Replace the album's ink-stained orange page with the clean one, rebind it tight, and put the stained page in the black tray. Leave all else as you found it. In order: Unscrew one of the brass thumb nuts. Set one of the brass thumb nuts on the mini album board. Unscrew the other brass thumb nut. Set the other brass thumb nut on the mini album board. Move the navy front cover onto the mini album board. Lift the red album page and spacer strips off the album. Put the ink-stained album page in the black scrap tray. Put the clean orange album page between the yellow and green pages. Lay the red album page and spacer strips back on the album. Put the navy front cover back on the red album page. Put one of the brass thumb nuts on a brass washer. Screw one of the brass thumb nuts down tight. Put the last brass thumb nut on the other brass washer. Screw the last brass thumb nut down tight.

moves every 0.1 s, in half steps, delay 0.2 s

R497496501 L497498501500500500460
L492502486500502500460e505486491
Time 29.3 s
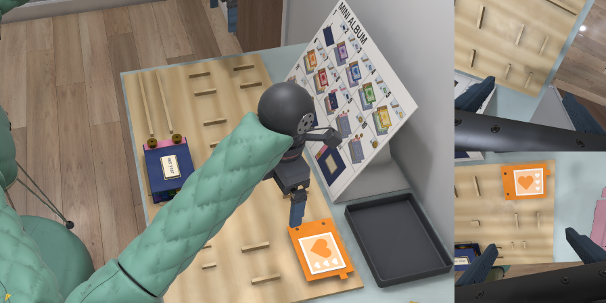C546 R519710419500600500539500408110e427708351 L492717576500600500461500592110e408704661

L482508464500502500460e504462489
L471514439500504500460e502436485
L465522419500504500470e509432473
L463524410498506499500e518460466
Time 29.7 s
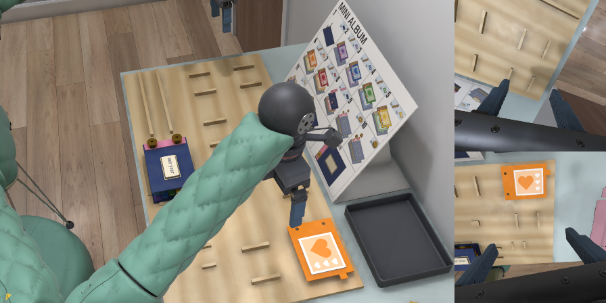C546 R519710419500600500539500408110e427708351 L490719571500600500462500593055e407700660

L460528407498506499500e533498457
L460528407500506500500e538512452
L459528408500506500500
L461526409498506499500
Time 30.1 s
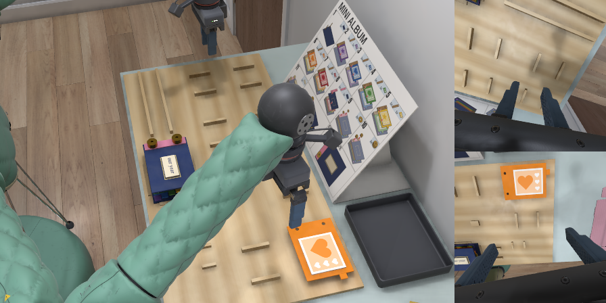C546 R519710419500600500539500408110e427708351 L483725552500600500466500594036e410690655

L458526406498506499500
L460526407499506502500
L461528409499506502500
L460528407500506500500
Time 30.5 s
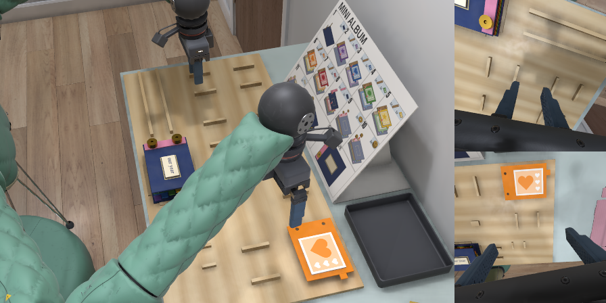C546 R519710419500600500539500408110e427708351 L475731532500600500470500596036e417692645

L462526408498506499500
L462524415498506499500
L470520433
L479510457500502500500
